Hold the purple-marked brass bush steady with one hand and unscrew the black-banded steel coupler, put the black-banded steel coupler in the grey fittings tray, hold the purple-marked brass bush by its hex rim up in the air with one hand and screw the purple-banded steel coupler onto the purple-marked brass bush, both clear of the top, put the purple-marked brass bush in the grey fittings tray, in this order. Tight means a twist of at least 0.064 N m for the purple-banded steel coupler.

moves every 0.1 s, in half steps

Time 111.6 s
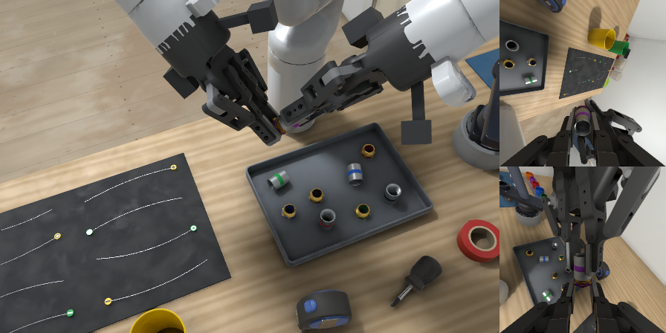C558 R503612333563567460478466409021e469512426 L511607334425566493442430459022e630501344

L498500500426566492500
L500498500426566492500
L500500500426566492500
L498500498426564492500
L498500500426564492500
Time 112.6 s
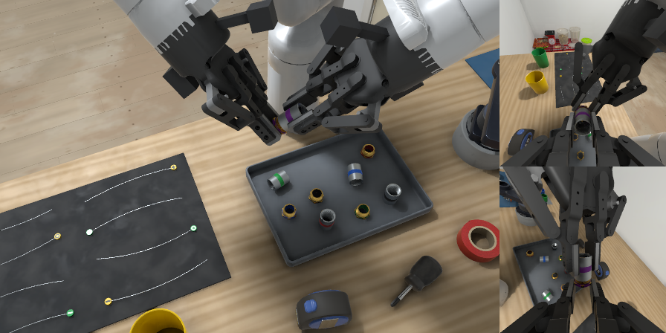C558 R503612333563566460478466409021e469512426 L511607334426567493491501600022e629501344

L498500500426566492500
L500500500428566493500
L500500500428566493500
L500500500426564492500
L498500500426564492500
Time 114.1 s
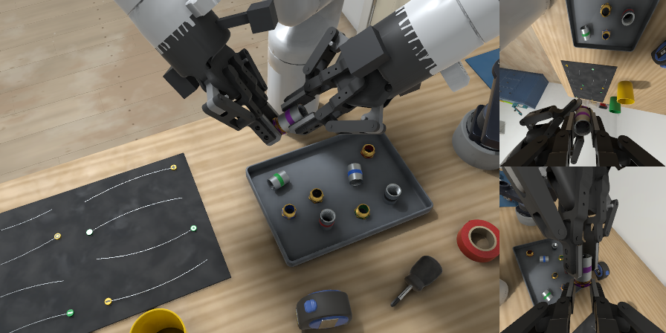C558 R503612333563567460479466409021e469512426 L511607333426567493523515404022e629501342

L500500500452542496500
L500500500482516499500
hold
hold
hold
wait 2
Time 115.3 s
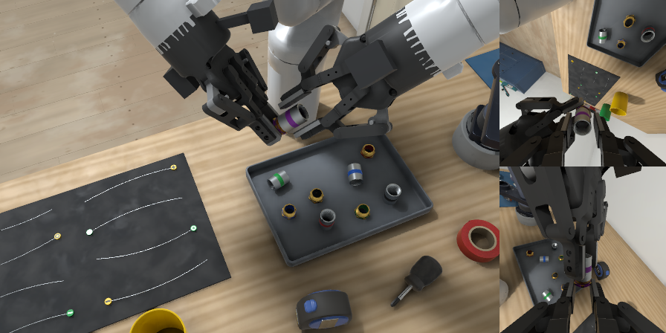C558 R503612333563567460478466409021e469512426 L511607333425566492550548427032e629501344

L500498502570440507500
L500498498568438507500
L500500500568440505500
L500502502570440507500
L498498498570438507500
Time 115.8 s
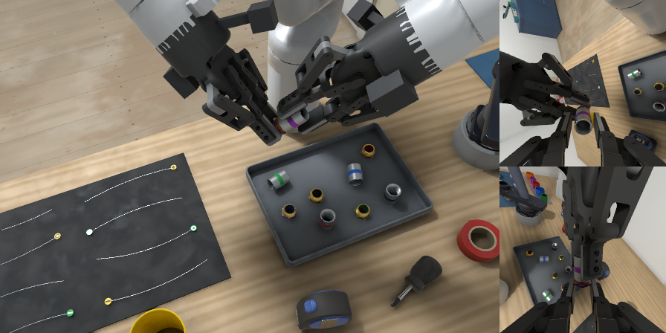C558 R503612333563567460478466409021e469512426 L511606333425566493566575510032e629501343

L500500502568440507500
L500498498568440507500
L502502502568440507500
L500500500568438507500
L500500502570438507500
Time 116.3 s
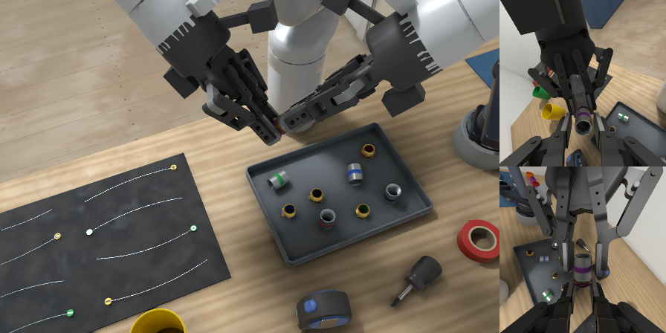C558 R503612333563567460478466409021e469512426 L511607334426566493531544584032e629501343

L500500500568438507500
L500500498568440507500
L500500500568440507500
L500498498568438507500
L500500502570440507500
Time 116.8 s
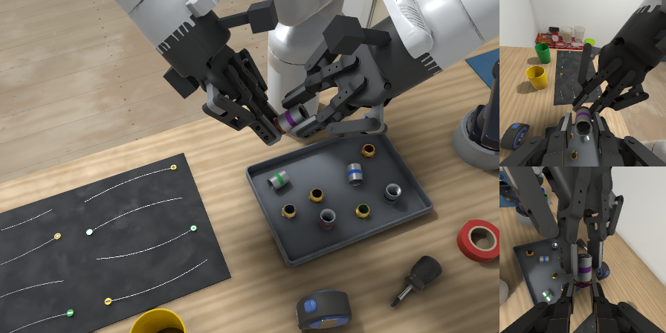C558 R503612333563567460478466409021e469512426 L511606334425566493472479594032e630501344

L500500500570440507500
L500500498568438505500
L500500502568440505500
L500502500568440507500
L500498498568438507500
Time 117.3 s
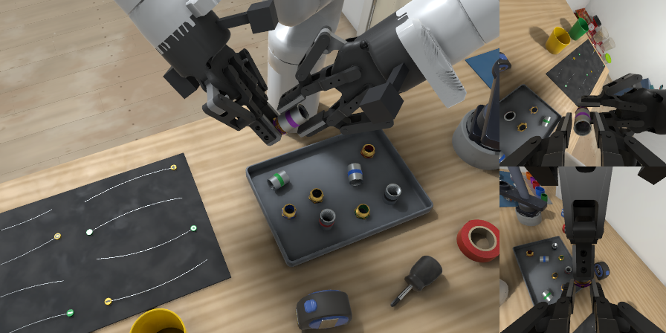C558 R503612333563567460478466409021e469512426 L511607333425566493435430530032e629501343

L500500502568438507500
L500500500568440507500
L500502498568440505500
L500498498570438507500
L500500504564444507500
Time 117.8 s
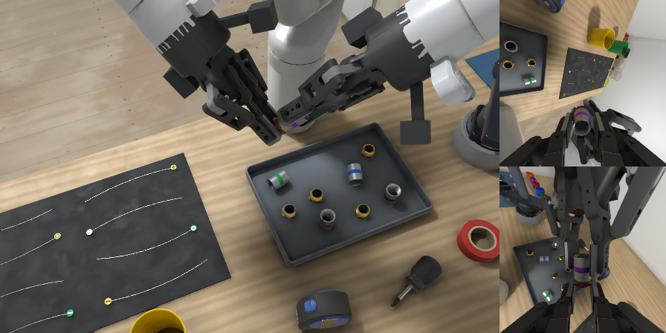C558 R503612333563567460478466409021e469512426 L511606334425566493449436443032e629501344

L500500496538466504500
L500502500512490501500
L500500500
L500500500500502500468
Le502500504
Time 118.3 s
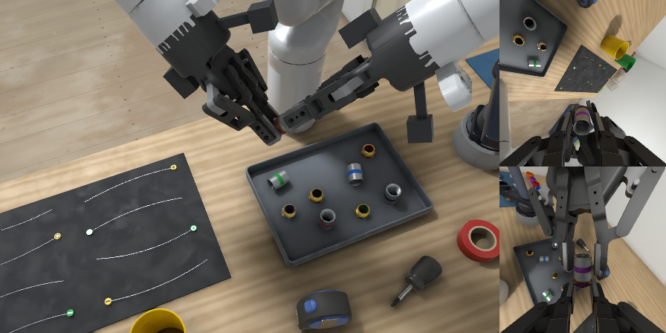C558 R503612333563567460478466409021e469512426 L511607334426566493460447426031e629501343

Le503502512
Le503504516
L500498500494504500500
L500498500468528496500
L500500500442552493500
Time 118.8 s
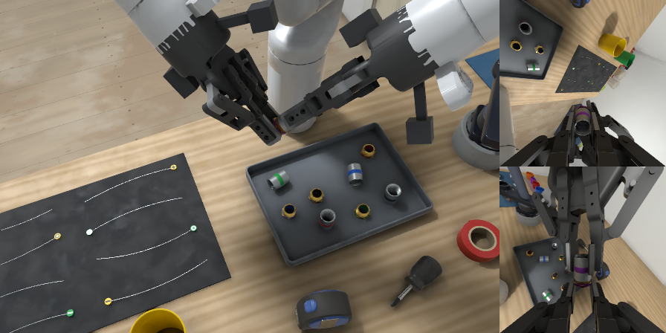C558 R503612333563566460478466409021e469512426 L511606333426567493452440436022e630501344

L500500500430562495500
L500500500426564494500
L500498500426566492500
L500498500426566492500
L498500500426564494500
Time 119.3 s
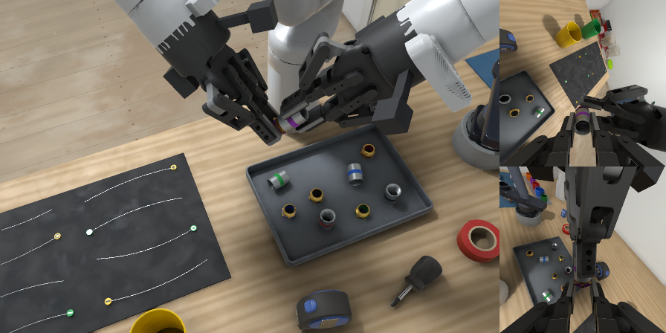C558 R503612333563566460478466409021e469512426 L511606334426567493434429526022e629501343

L500500500426564494500
L500500500428564493500
L500500500428564493500
L500498500426566494500
L500498500426566494500
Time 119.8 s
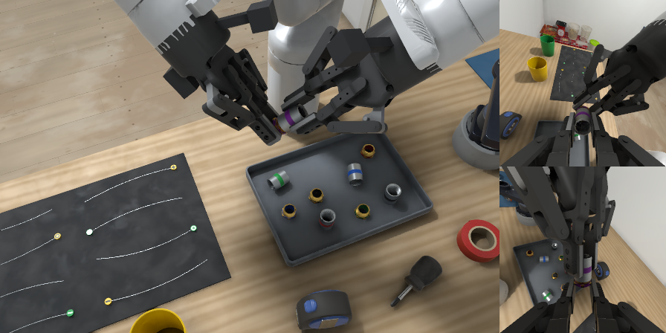C558 R503612333563567460479465409021e469512426 L511607334426567493473480594022e629501343

L500498500428564493500
L500498500428564493500
L500500498426566494500
L500500498426566494500
L500500500428564493500
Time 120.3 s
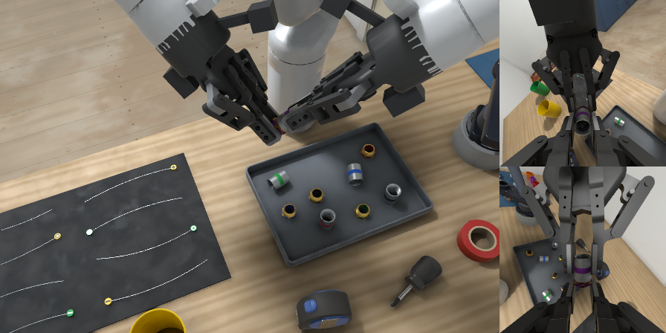C558 R503612333563567460479465409021e469512426 L511607333425566493535548580022e629501343

L500498500426564492500
L500498500426566492500
L500500500426564492500
L500500500426564492500
L500500500428564493500
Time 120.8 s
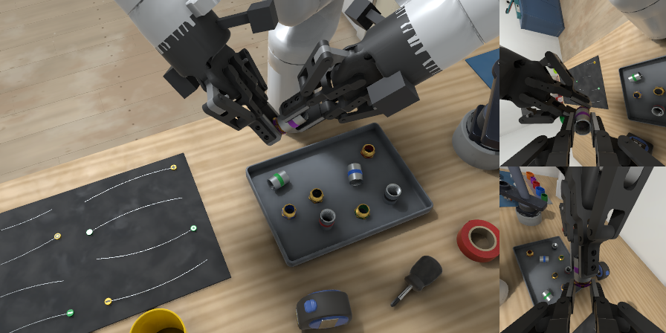C558 R503612333563567460479466409021e469512426 L511607334426566493567574496022e629501343

L500498500428564493500
L500498500426566492500
L498498500426566492500
L500498500426564492500
L500500500426564492500
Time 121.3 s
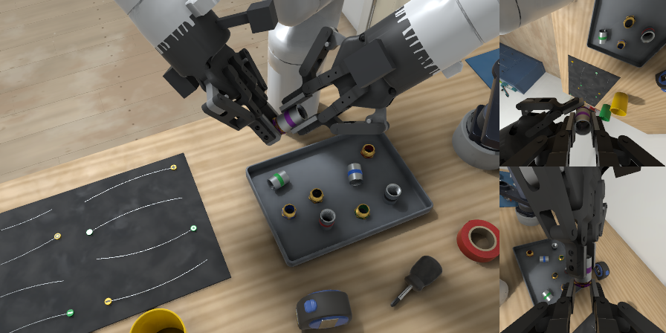C558 R503612333563566460478466409021e469512426 L511607333426567493540536416022e629501342

L500500500430562493510
L500500500456540496500
L500500500484514499500
hold
hold
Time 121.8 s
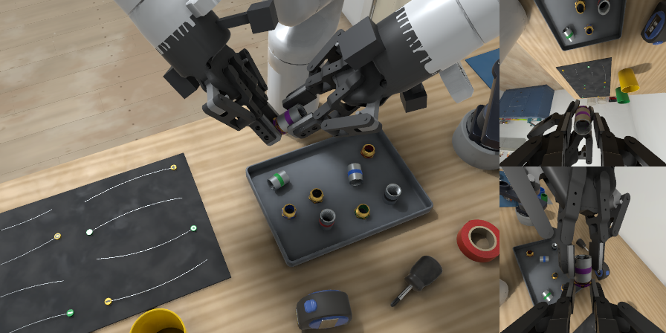C558 R503612333563567460478466409021e469512426 L511607334426566493511502401032e629501343

L500500498
hold
hold
hold
L500500500532472504500
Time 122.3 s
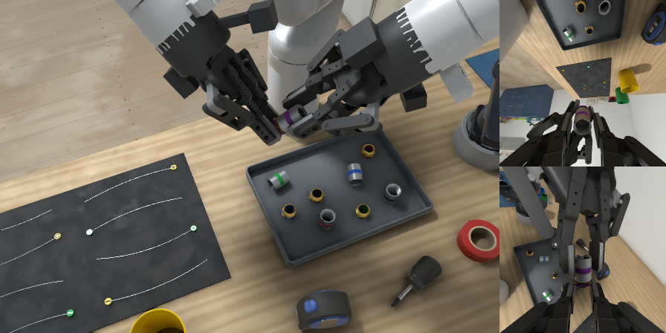C558 R503612333563567460478466409021e469512426 L511607333425566493515506401032e629501343

L500500500564442507500
L500500500574434508500
L500500500574434508500
L500498498574434508500
L500498500574436508500
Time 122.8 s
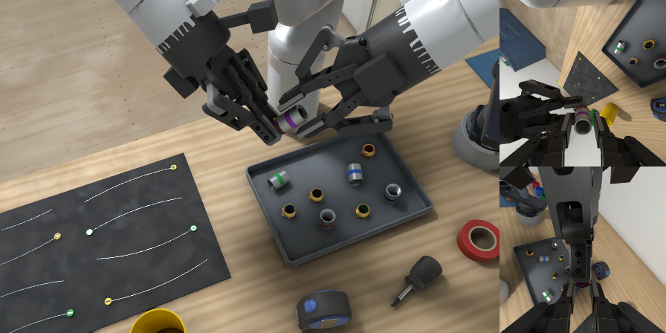C558 R503612333563567460478466409021e469512426 L511607333426566492562565456032e629501343

L500498500574436508500
L500500502574436508500
L500500500574434508500
L500500498574434508500
L500500500572436507500
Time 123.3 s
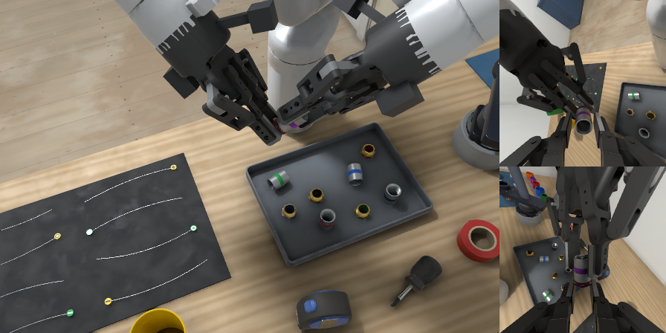C558 R503612333563567460478466409021e469512426 L511607333426567493555567549032e629501343

L500500500572436507500
L500500500574434508500
L500500500574434508500
L500500500572434507500
L500500502572434507500
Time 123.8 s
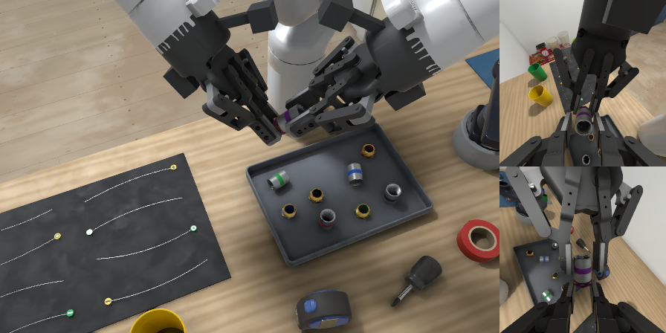C558 R503612333563567460478466409021e469512426 L511607333426567493500511599032e629501343

L500500502574436508500
L500500498574436510500
L500500498572434507500
L502500502572434505500
L500500500572434507500
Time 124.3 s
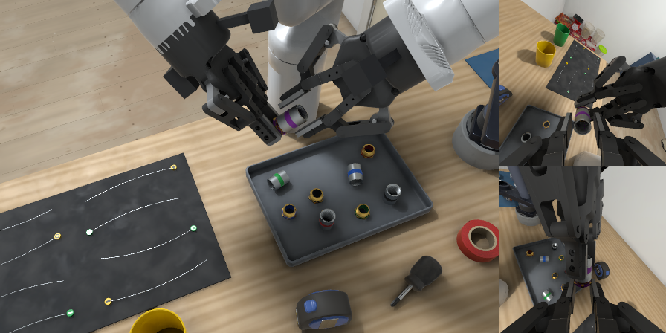C558 R503612333563567460478466409021e469512426 L511606333426566493445445562032e630501344

L500500500574434508500
L500500500574436508500
L500498500572436507500
L500500498572434507500
L500500502574436508500
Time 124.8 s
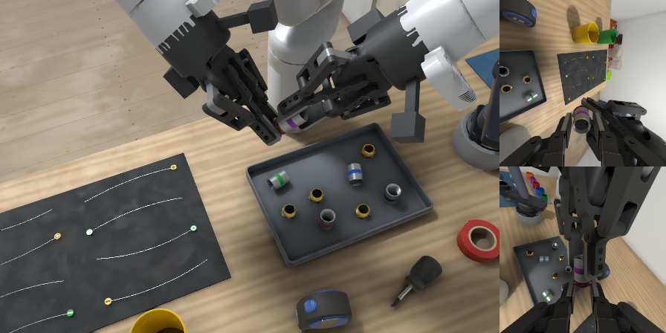C558 R503612333563567460478466409021e469512426 L511606334425566492438427471032e630501344

L500502498572436507500
L500500498568440507500
L500502504542464504500e502502508
L500498498514488501500
hold
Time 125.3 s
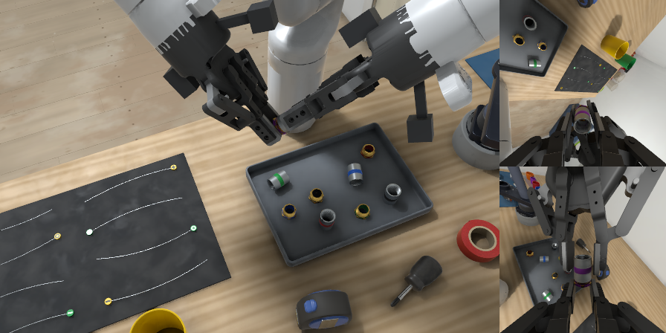C558 R503612333563567460478466409021e469512426 L511606334426566493460447426032e630501344

L500500498498502500468
hold
L500500500500500500500
hold
hold
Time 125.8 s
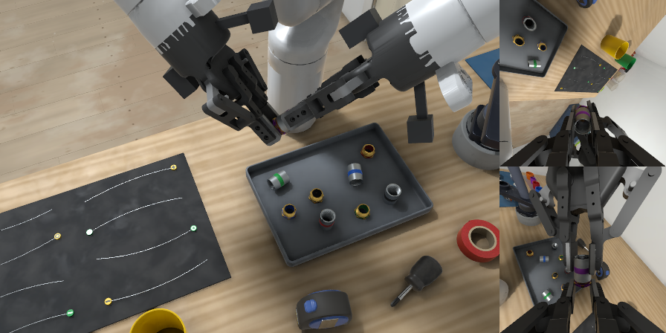C558 R503612333563567460478466409021e469512425 L511606334426566493459446426022e629501343

hold
L500500500496504500500
L500500500472524497500
L500500500444550495500
L498500500430562493500
